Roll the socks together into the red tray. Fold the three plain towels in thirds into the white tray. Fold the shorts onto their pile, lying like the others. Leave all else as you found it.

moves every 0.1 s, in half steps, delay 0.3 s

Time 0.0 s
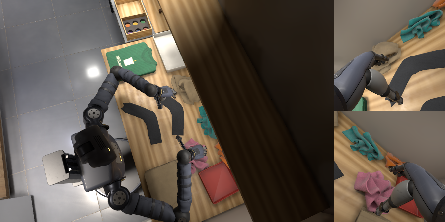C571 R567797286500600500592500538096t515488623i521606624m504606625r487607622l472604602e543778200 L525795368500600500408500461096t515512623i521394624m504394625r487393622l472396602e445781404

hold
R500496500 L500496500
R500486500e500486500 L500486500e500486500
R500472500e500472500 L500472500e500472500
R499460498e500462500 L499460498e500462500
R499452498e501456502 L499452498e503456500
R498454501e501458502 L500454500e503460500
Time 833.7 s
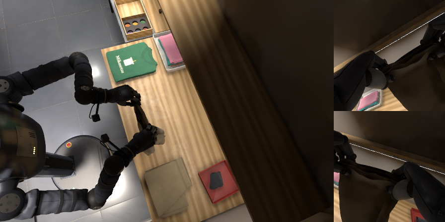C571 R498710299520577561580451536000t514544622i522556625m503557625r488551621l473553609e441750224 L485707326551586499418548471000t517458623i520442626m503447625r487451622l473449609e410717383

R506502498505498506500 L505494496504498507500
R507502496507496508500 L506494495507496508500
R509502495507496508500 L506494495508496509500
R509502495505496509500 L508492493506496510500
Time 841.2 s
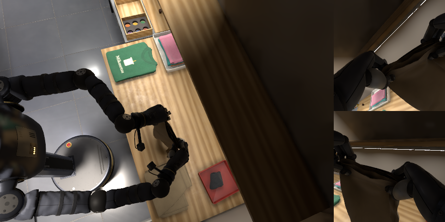C571 R531723287496565576585462537000t514544622i522556625m503557625r488551621l473553609e447741222 L516713311528593523412534468000t518458623i520442626m503447625r487451622l473449609e428697350

R473520527 L472522532
R473520527499500498500 L472522532
R474520525 L473520529497502500500
R474516522497500500500 L474518528e482528540
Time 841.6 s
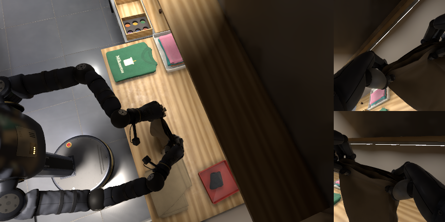C571 R526728292497566575585462537000t514544622i522556625m503557625r488551621l473553609e444746223 L511717316529593521412535468000t518458623i520442626m503447625r487451622l473449609e426701358

R473516521497502500500e488514492 L474518528497500500500e484530533
R475514520496502498500e490510482 L474518525496500498500
R475514517496502498500e491510487 L476516524496502498500
R475512517496502498500 L474516522496502498500
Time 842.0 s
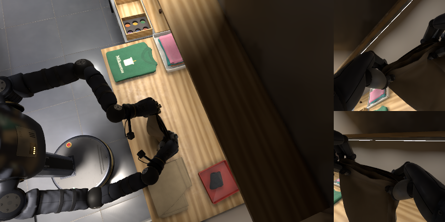C571 R521732297498567574585462537000t514544622i522556625m503557625r488551621l473553609e441751224 L506722322530593520412535469000t518458623i520442626m503447625r487451622l473449609e422706366

R475512520496502498500 L473514524496500498500
R473512521496500498500 L474516525496500498500
R473510518496500498500 L474514525494502500500
R472510517494502500500 L473516524
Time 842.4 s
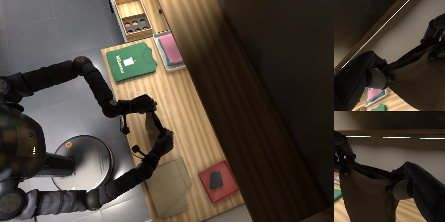C571 R516735301500569572585462536000t514544622i522556625m503557625r488551621l473553609e438754222 L501726326531594517412535469000t518458623i520442626m503447625r487451622l473449609e418710373

R472510517494502500500 L472514522496502498500
R470510518496502498500 L472514522496502498500
R470510518496502498500e492510491 L470514524496500498500
R470510518496502498500e499502480 L470514524494500500500
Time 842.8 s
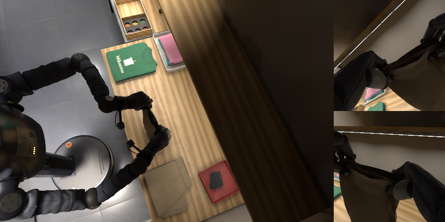C571 R511737305501571570585462537000t514544622i522556625m503557625r488551621l473553609e436757223 L496729330532594514412534469000t518458623i520442626m503447625r487451622l473449609e413714380

R471508515496502498500 L470514521494502500500
R472506514496500498500 L472512519496502498500
R474506512496500498500 L475510520
R479504510 L480506517497500500500
